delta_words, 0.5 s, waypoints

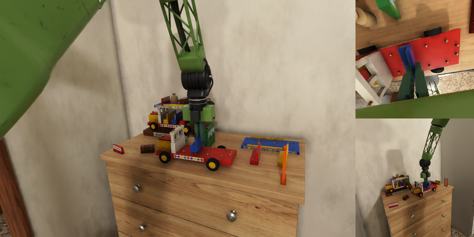R 62 312 771, 1 100 0, 90 -1 -43, 6. Base. Camera 391, -2 27 96, 100 8 0

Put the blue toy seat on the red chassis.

R right 1 down 5 tipleft 1 close 6 B500500500
